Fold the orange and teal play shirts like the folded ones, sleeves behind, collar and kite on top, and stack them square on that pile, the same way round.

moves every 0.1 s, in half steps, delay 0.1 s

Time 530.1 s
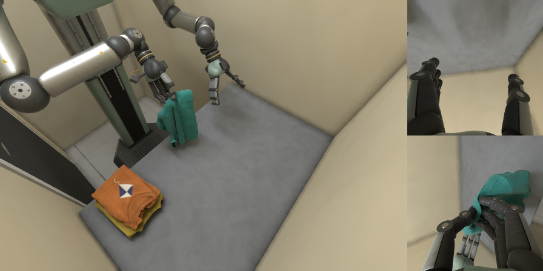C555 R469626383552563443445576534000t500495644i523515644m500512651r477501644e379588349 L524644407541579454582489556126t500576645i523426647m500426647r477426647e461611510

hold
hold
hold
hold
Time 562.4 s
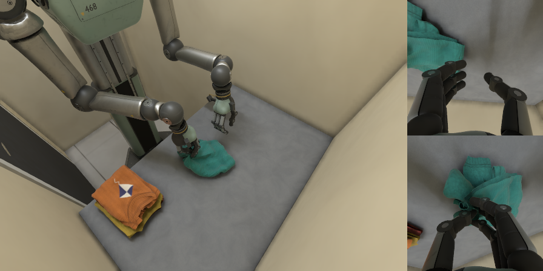C555 R485673353521598498588482545000t500494645i523499644m500512650r477495644e388626385 L522671382514595473576507564033t500526644i523475647m500475647r477474646e464626462

R504496483499488493500
R501498492
hold
hold
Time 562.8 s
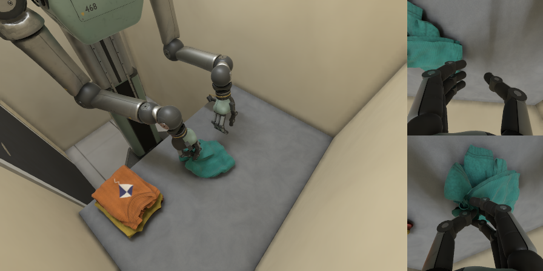C555 R486672349525597499583479552000t500495645i523499644m500512650r477495644e390626388 L523671382514595473576507564033t500526644i523475647m500475647r477474646e464626462

hold
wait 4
L493502495503500503500
L489508491504500507500
L487512485506500510500
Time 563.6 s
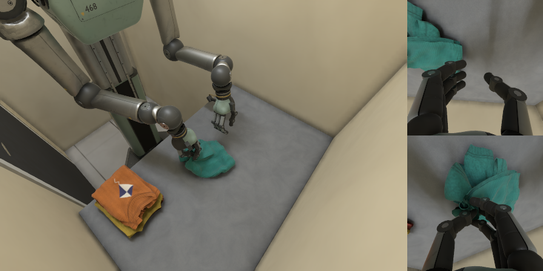C555 R486672349525597499583479551000t500495645i523499644m500512650r477495644e390626387 L522671382513595473576507564033t500526644i523475647m500475647r477474646e464626461

L487514485508500509500
L485516484508500509500
L487520485509500510500
R499498501 L487524485511500512500
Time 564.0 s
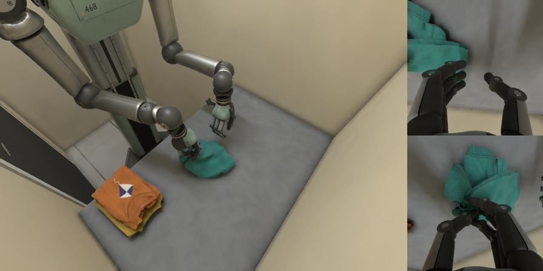C555 R486672349525597499583479551000t500495645i523499644m500512650r477495644e390626387 L520674379506597478576509565033t500526644i523475647m500475647r477474646e463625454

L488524487511500512500
L489526488509500508500
L489528491507500505500
L492528494505502503500
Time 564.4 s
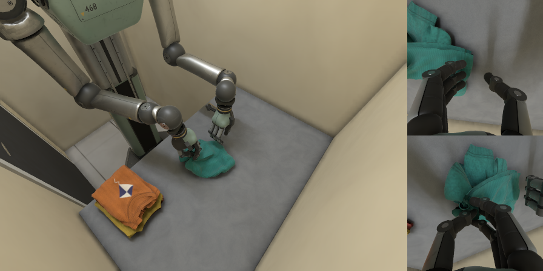C555 R486672349525597499583479551000t500495645i523499644m500512650r477495644e390626387 L517680376498599486575511565033t500526644i523475647m500475647r477474646e467623448

L492528494505502503500
L492526494505500503500
L495524494504500502500
hold
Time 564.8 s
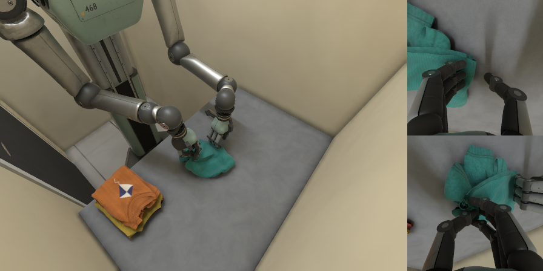C555 R486672349525597499583479551000t500495645i523499644m500512650r477495644e390626387 L515687374496599490575509565033t500526644i523475647m500475647r477474646e472622449

L497502500
hold
hold
hold
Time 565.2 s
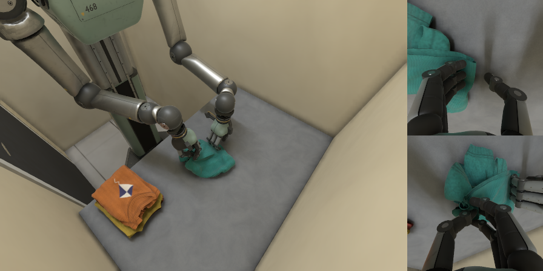C555 R486672349525597499583479551000t500495645i523499644m500512650r477495644e390626387 L515689374495600491575509565033t500526644i523475647m500475647r477474646e473622449

hold
hold
L500500503
hold
L499498501
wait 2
L499500501
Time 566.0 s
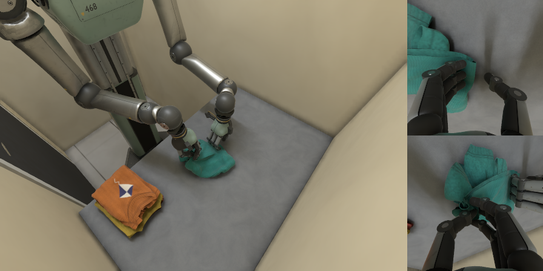C555 R486672349525597499583479551000t500495645i523499644m500512650r477495644e390626387 L515689374495600491575509565033t500526644i523475647m500475647r477474646e473622449

L499502501
L499504501
L500506500
L499506501
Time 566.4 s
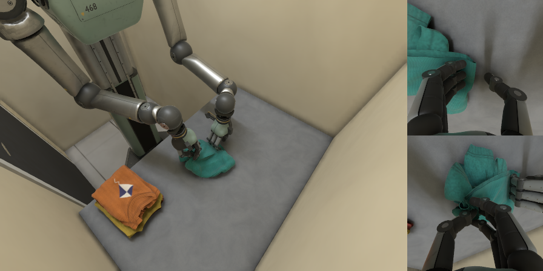C555 R486672349525597499583479551000t500495645i523499644m500512650r477495644e390626387 L515690374496600491575509565033t500526644i523475647m500475647r477474646e474622449

L499504501
L497504500
L497506500
Lm500499500r500501500
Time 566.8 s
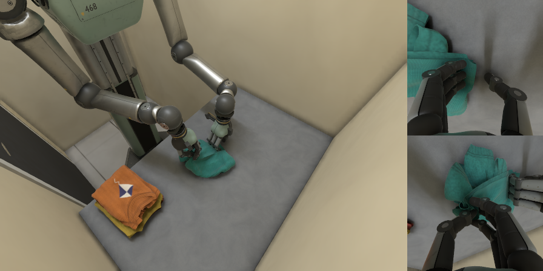C555 R486672349525597499583479551000t500495645i523499644m500512650r477495644e390626387 L515691374495600491575509565033t500526644i523475646m500476646r477474646e475622450

L499504501
Lt500501501
hold
Li500499501
Lm500499501
hold
hold
Lt500502501r500500501
hold
Li500498501
hold
Lt500503501i500498500
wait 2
Lr500500499
hold
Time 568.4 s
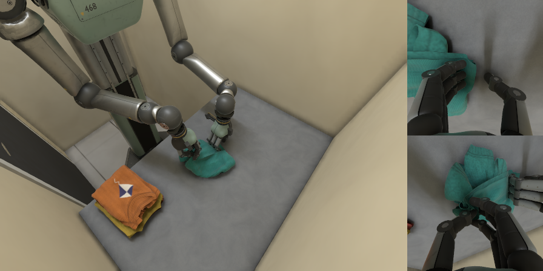C555 R486672349525597499583479551000t500495645i523499644m500512650r477495644e390626387 L515691374496600491575509565033t500526645i523475646m500475647r477475646e475622450

hold
Li500499501
Lt500504501
Lm500498500
hold
hold
Lr500499501
Lm500499500
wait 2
Lt500504500
Lt500505500
Lt500501500i500501500m500501500r500502500
Lt500496500i500505500m500504500r500505500
L497504500r500505500
L496504498i500505500m500504500r500505500
Lt500496500i500505500m500504500r500506500
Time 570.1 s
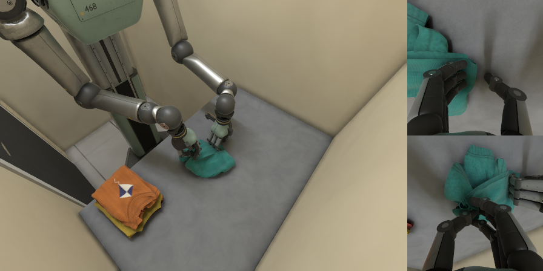C555 R486672349525597499583479551000t500495645i523499644m500512650r477495644e390626387 L515691373495600491575509565031t500525645i523477647m500477646r477478647e475622450

L496504501t500496500i500505500m500504500r500505500
L497504500t500496500i500505500m500504500r500506500
L497504500t500496500i500505500m500504500r500506500
Lt500496500i500505500m500504500r500506500
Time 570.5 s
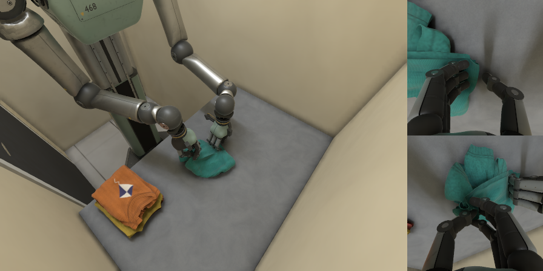C555 R486672349525597499583479551000t500495645i523499644m500512650r477495644e390626387 L515691373495599491575510565023t500521645i523481646m500480646r477484647e475622449

L496504501t500496500i500505500m500504500r500506499
Lt500496500i500500501m500504500r500506499
L497504500t500496500i500499500m500504500r500505500
Lt500496500m500504500r500504500
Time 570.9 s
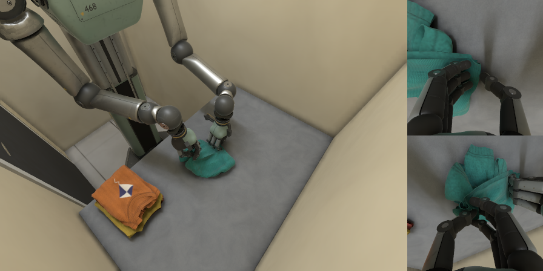C555 R486672349525597499583479551000t500495645i523499644m500512650r477495644e390626387 L514691372495599491575510565015t500517645i523484646m500484646r477491646e475622449

Lt500496500m500505500r500504500
Lt500496500m500505500r500505500
Lt500496500m500505500r500505500
Lt500496500m500505500r500505500
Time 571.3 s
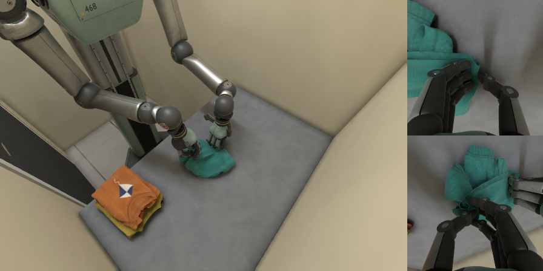C555 R486672349525597499583479551000t500495645i523499644m500512650r477495644e390626387 L514691372495599491575510565008t500513645i523484646m500487647r477495647e475622449

Lt500496500m500505500
L497504503t500496500m500505500
Lt500496500m500505500
Lt500496500m500503500
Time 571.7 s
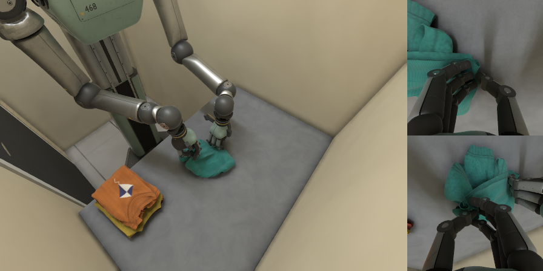C555 R486672349525597499583479551000t500495645i523499644m500512650r477495644e390626387 L514691372495599491575509565001t500509645i523483646m500491647r477500647e475622449

Lt500495500m500501500
Lt500494500m500501499
Lt500497499i500499501m500503499
Lt500493496i500503500m500507498r500503499
Lt500488493i500506499m500510497r500506497
Lt500486493m500511497r500506497
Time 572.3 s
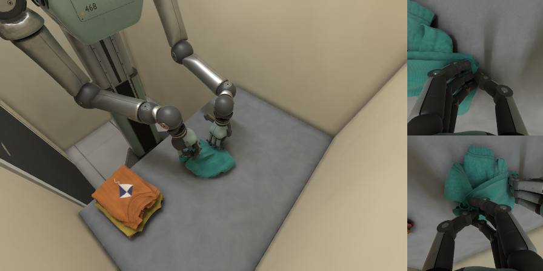C555 R486672349525597499583479551000t500495645i523499644m500512650r477495644e390626387 L514691372495599491575509565000t500506645i523484646m500490647r477501646e475622449

Li500505498
Lm500511496
Le520494501
Le538490501
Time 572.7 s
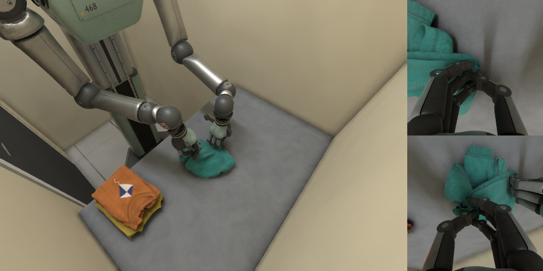C555 R486672349525597499583479551000t500495645i523499644m500512650r477495644e390626387 L514691372495599491575509565000t500501643i523489644m500491647r477506644e475622449

Li500501500e544488501
Le545486500
Le549484502
Le551482503
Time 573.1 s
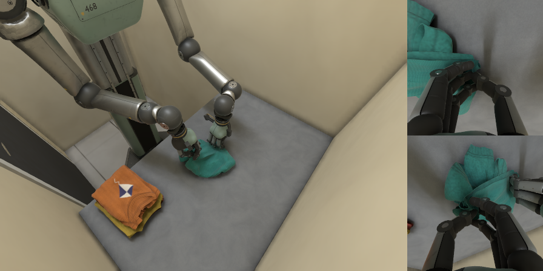C555 R486672349525597499583479551000t500495645i523499644m500512650r477495644e390626387 L514691372496600491575509565000t500501643i523489644m500490647r477506644e483620450

Le551478503
Le552476505
Le552474505
Le551474503
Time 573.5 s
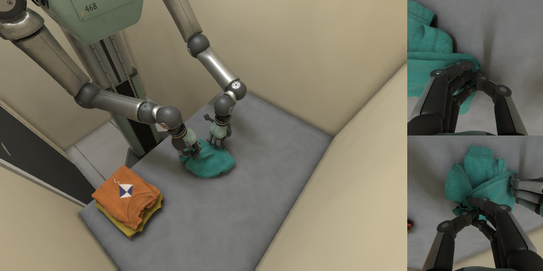C555 R486672349525597499583479551000t500495645i523499644m500512650r477495644e390626387 L514691372496600491575509565000t500501643i523489644m500490647r477506644e493616451

Le548472500
L496504501e547470499
Le544468498
Le541468495
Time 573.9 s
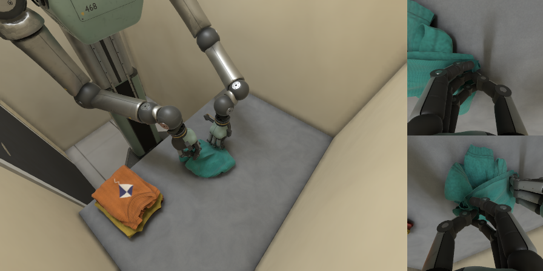C555 R486672349525597499583479551000t500495645i523499644m500512650r477495644e390626387 L514691372496600491575509565000t500501643i523489644m500490647r477506644e503610451

Le543466494
Le539464492
Le536464489
Le533462486
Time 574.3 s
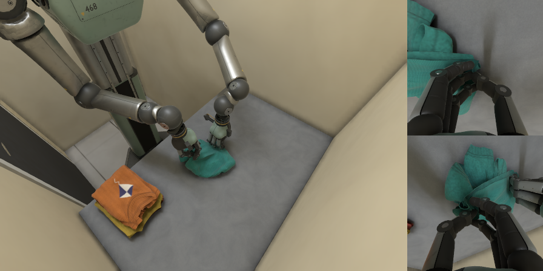C555 R486672349525597499583479551000t500495645i523499644m500512650r477495644e390626387 L514691372496600491575509565000t500501643i523489644m500490647r477506644e513603451

Le532460485
Le528460483
Le527462482
hold
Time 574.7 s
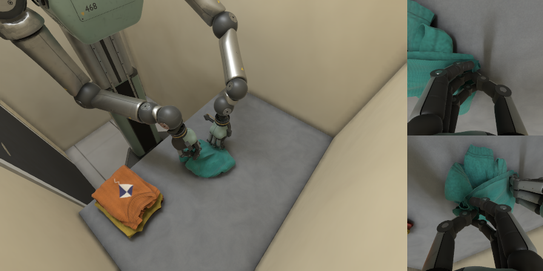C555 R486672349525597499583479551000t500495645i523499644m500512650r477495644e390626387 L514691372496600491575509565000t500501643i523489644m500490647r477506644e520594448

Le505490490
hold
L496506501
Re512498492
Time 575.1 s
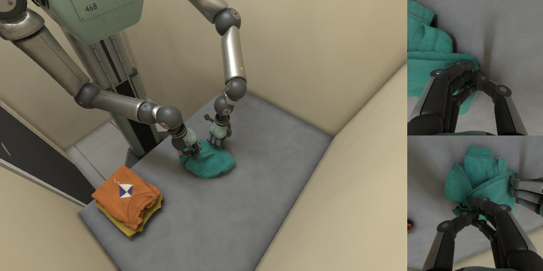C555 R486672349525597499583479551000t500495645i523499644m500512650r477495644e390626387 L514691372496600491575509565000t500501643i523489644m500490647r477506644e522590447

hold
Re516498488
hold
Re518496490
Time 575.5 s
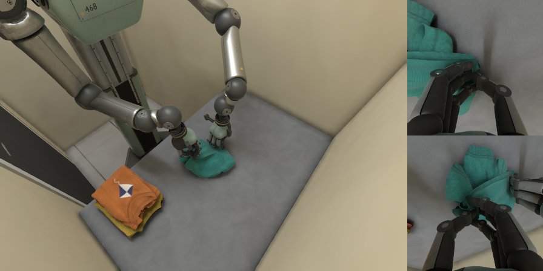C555 R486672349525597499583479551000t500495645i523499644m500512650r477495644e391626386 L514691372496600491575509565000t500501643i523489644m500490647r477506644e522590447

L496502501
R500496494500496500500 L496494501499500501500
R502496493500494500500 L496484501497498500500
R503494492499494499500e519496491 L497476500497498500500
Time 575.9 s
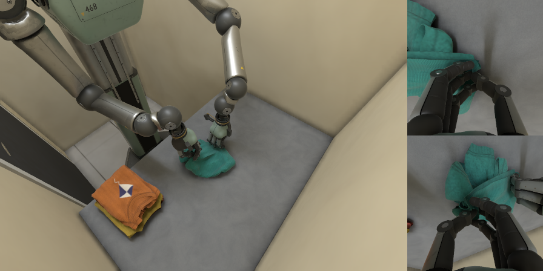C555 R486672348525597499582479553000t500495645i523499644m500512650r477495644e393625385 L514690372495599491575510565000t500501643i523489644m500489648r477506644e522590447

R503494492499492499500e518496490 L500468500497498500500
R504494489499492499500 L503466500494498500500
R508492488499490499500 L501464499494498500500
R508494485499490499500 L503466497493496498500
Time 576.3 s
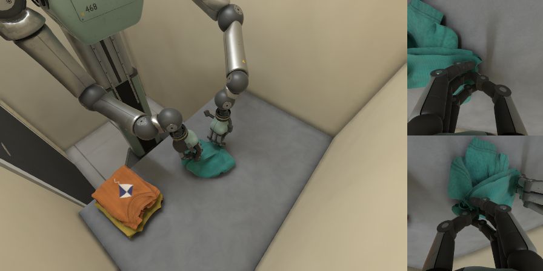C555 R488671346526597500579479558000t500495645i523499644m500512650r477495644e396625384 L515684372496599487574512566000t500500643i523490644m500489648r477506644e525589451

R507494483499492499500 L506466495493496498500
R507494483499492499500 L506468495493496498500t500493496r500496500
R507494483499490499500e524492479 L507466493492496497500
R507496483500492500500 L509470492492494497500r500497500
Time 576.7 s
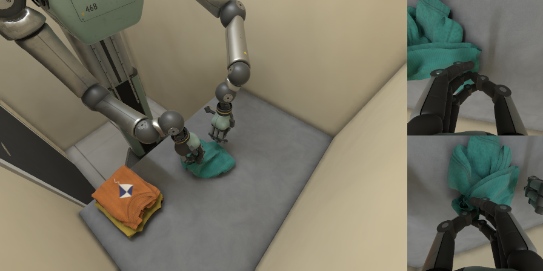C555 R490670343527596501575479563000t500495644i523499644m500512650r477495644e400624382 L516676371498598482572514568000t500500643i523490644m500489648r477505643e527587454

R507496483500494500500 L510474494493494498500t500499499i500497501m500509497r500495502
R507498486500492500500 L509476492494496500500t500503501i500495502m500506498r500495503
R504496486497494500500 L507478493496498498500t500503500r500495502
L503486495
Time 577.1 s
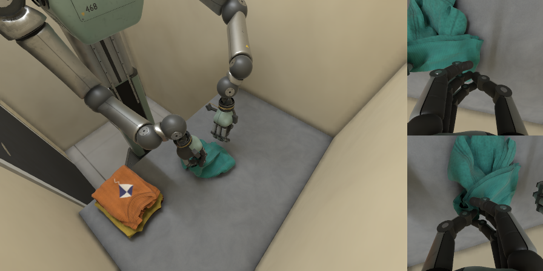C555 R492670339527596502571479567000t500495644i523499644m500512650r477495644e404622379 L519671369499597477570517570000t500503644i523487646m500489648r477499646e529585457

Li500499500r500499500
hold
hold
L497500503
R499502501 L496502504t500503501i500498501m500501499r500496501
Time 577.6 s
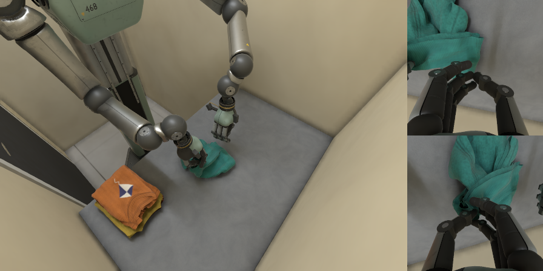C555 R492669339527596501571480568000t500495644i523499644m500512650r477495644e404622378 L519670368500597476570517570000t500505643i523485646m500491648r477498646e529585457

R497504503 L494506505503502500500t500515502i500491501m500490500r500485502
R496504501 L491508505t500525501i500484500m500484499r500475501
R494504502 L490508504503502500500t500528500i500484500m500477499r500474500
R496506504503500500500 L490508506506504500500t500520500r500481499
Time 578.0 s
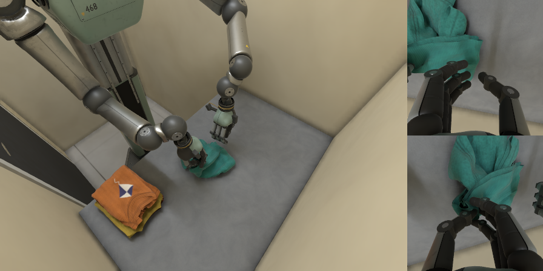C555 R492670339527596501571480568000t500495644i523499644m500512650r477495644e403622377 L518672369500598478570516569021t500519645i523475647m500481647r477482647e529585457

R496506504 L490510506506504500500
R496506504 L490512506506504500500m500496500
R496506504 L490512506506504500500t500502500
R496508504 L491512505506504500500
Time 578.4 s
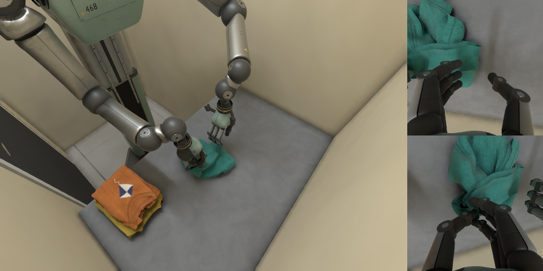C555 R491672340526596503571479567000t500495644i523499644m500512650r477495644e403623377 L517674371498598482573513568049t500534645i523467646m500467647r477467646e528586455

R494508505 L493514504506504500500
R494508505501502501500 L493514501506502500500
R497506505 L493514501
R497506505 L494514502504500499500
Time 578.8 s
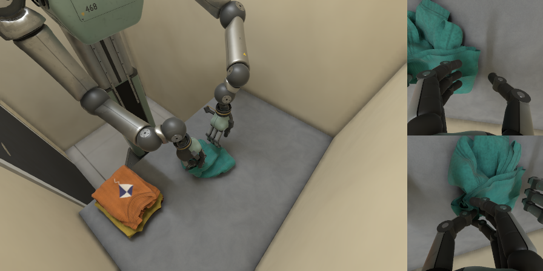C555 R491674341526597503571479567000t500495644i523499644m500512650r477494644e401623377 L515678371498599486574511566050t500535645i523467646m500467647r477467646e527587452

R497508505501500499500 L494516502504502499500
R496508504 L496516501503502500500
R496506504 L494516502
R496506504 L494514502503500500500
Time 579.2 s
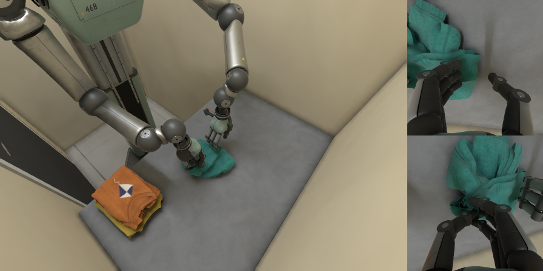C555 R490676342526596504571478566000t500495644i523499644m500512650r477494644e400623376 L515681371498599488575509566050t500535645i523467646m500467647r477467646e525588450

R496506504501502499500 L496516501
R497506505 L496516498503502500500
R497506505 L496514498
R496506504501500501500 L496512498
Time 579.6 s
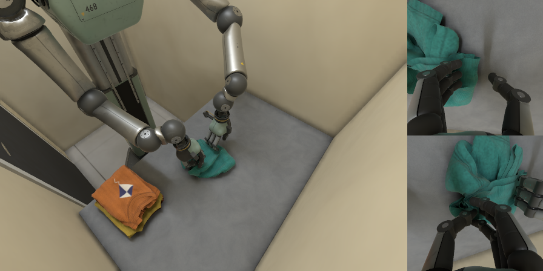C555 R490678343527596504572477566000t500495644i523499644m500512650r477494644e398624376 L514685371497600491575508566050t500535645i523467646m500467647r477467646e524589448

R496506504 L496512501503500500500
R497504505 L496512501
R496504504 L497510500
hold
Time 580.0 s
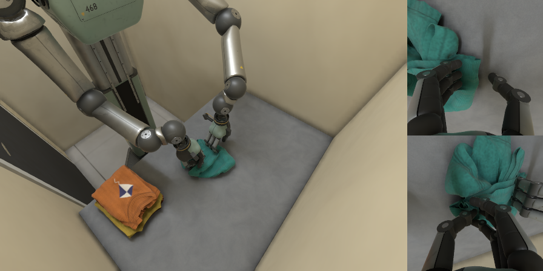C555 R490679343526597505572478566000t500495644i523499644m500512650r477494644e398624376 L514688371497600492575508566050t500535645i523467646m500467647r477467646e522590446

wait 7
Lr500499501
hold
hold
hold
hold
Lr500501500
hold
L499502501r500501499
hold
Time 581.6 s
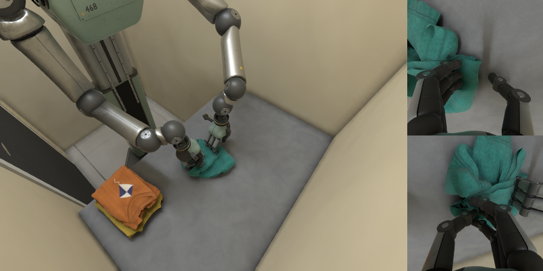C555 R489679343526596505572478566000t500495644i523499644m500512650r477494644e397624375 L514689371497600492575508566050t500535645i523467646m500467647r477467647e522590446

L499504501
L499504501
L499504501
Lm500501500
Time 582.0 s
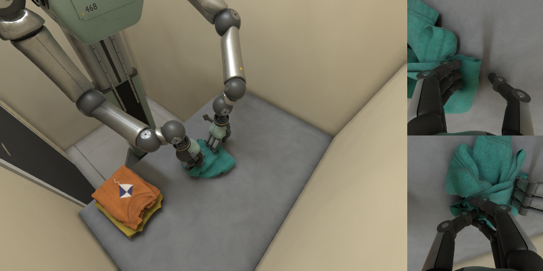C555 R489679343526596505572478566000t500495644i523499644m500512650r477494644e397624375 L514690371497600492575508566050t500535645i523467646m500467647r477467646e522590446

L497504500r500499500
hold
L499502501
L499502501
Lr500500501
hold
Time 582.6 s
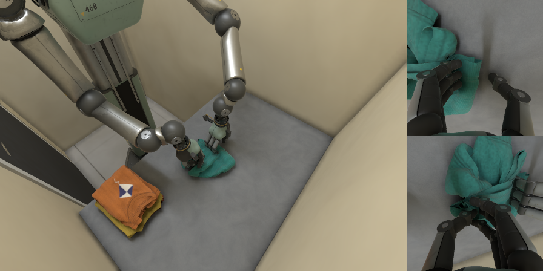C555 R489679343526596505572478566000t500495644i523499644m500512650r477494644e397624375 L514690371497600492575508566050t500535645i523467646m500467647r477467646e522591446

hold
Lt500498500i500502500m500502500r500502500
L497502500t500495500i500505500m500505500r500505500
Lr500505500
Lt500495500i500505500m500505500r500505500
Lt500495500i500505500m500505500r500505500
Lt500495500m500505500r500505500
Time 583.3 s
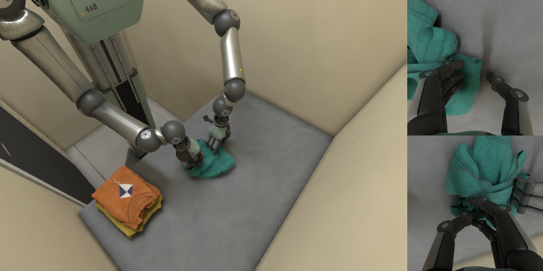C555 R489679343526596505572478566000t500495644i523499644m500512650r477494644e397624375 L513690371497600492575508566041t500531645i523471646m500472647r477471647e521591446

Lt500495500i500505500m500505500r500505500
Lt500495500i500505500m500505500r500505500
Lt500495500m500505500r500505500
Lt500495500i500504500m500505500r500505500
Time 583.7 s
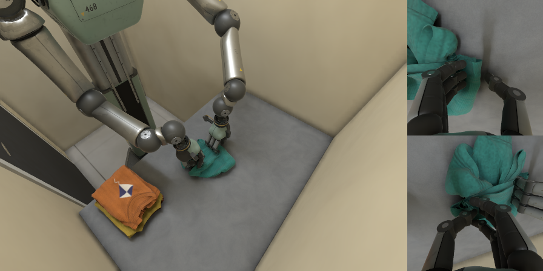C555 R489679343526596505572478566000t500495644i523499644m500512650r477494644e397624375 L514691371497600492575508566030t500525645i523476646m500477647r477476647e521591446

Lt500495500i500504500m500505500r500505500
Lt500495500i500504500m500505500r500505500
Lt500495500i500504500m500505500r500505500
Lt500495500i500504500m500505500r500505500
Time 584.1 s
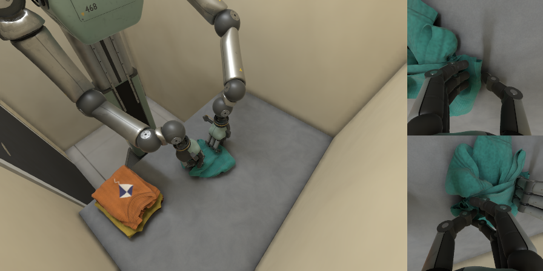C555 R489679343526596505572478566000t500495644i523499644m500512650r477494644e397624375 L513691371497600492575508566020t500520645i523480646m500482647r477482647e521591446

L499502501t500495500i500504500m500505500r500505500
L499504501t500495500i500504500m500506500r500505500
Lt500495500i500505500m500506500r500506500
L500504503t500495500m500506500r500506500
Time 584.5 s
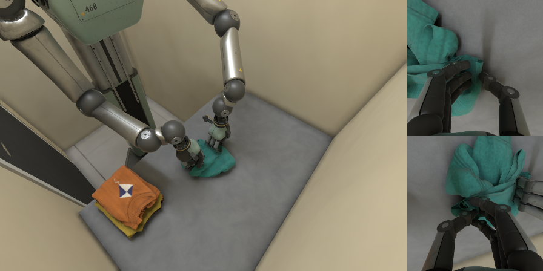C555 R489679343526596505572478566000t500495644i523499644m500512650r477494644e397624375 L513691371497600492575508566010t500515645i523483646m500487647r477487647e521591445

L501506504t500495499i500505500m500507499r500506499
Lt500494499i500505500m500507499r500506499
L501506504501500499500t500494500i500505500m500503499r500506500
Li500505500m500502499r500505500
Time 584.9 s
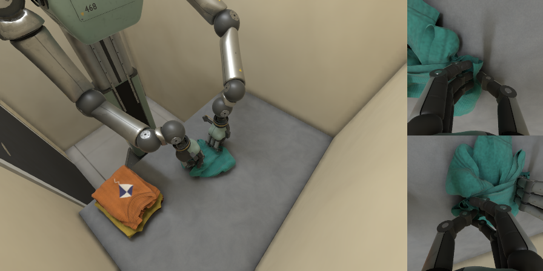C555 R489679343526596505572477566000t500495644i523499644m500512650r477494644e397624375 L513691370496600491575508566003t500511645i523486647m500490648r477492647e521591445

L502506506t500494500i500506500r500506500
Lt500496498i500503499m500505498r500503499
Lt500491495i500506498m500509497r500505497
Lt500486493i500508497m500512496r500507496
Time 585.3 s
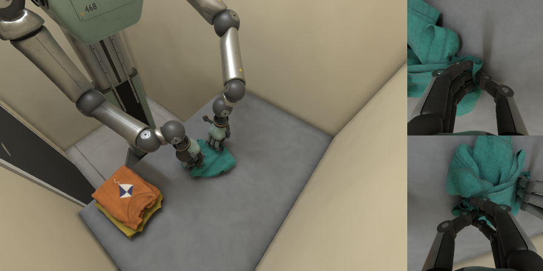C555 R489679343526596505572478566000t500495644i523499644m500512650r477494644e397624375 L513691371496600492575508566001t500508646i523488647m500489648r477496647e521591445

L501504504t500485493i500508498m500513496r500507497
Li500507498
L500506503
hold
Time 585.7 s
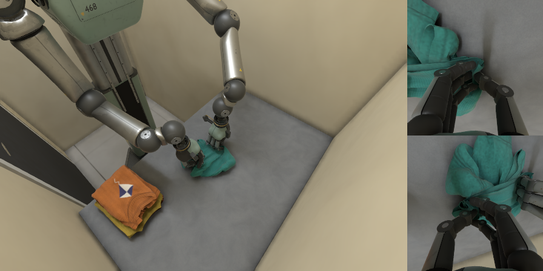C555 R489679343526596505572478566000t500495644i523499644m500512650r477494644e397624375 L513691371497600492575508566000t500507645i523493645m500488648r477501645e521591445

L497504503
hold
L499506501
hold
L497506500
L497504500
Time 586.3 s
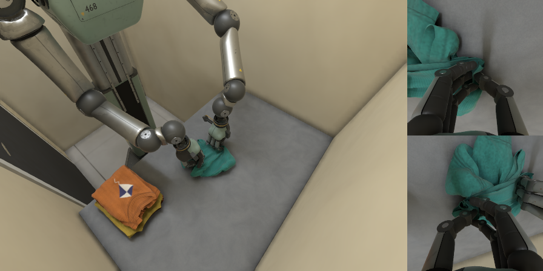C555 R489679343526596505572478566000t500495644i523499644m500512650r477494644e398624375 L513691371497600492575508566000t500507645i523494645m500489648r477502645e521591445

L497504500i500502499
hold
L494506500
L494504500
hold
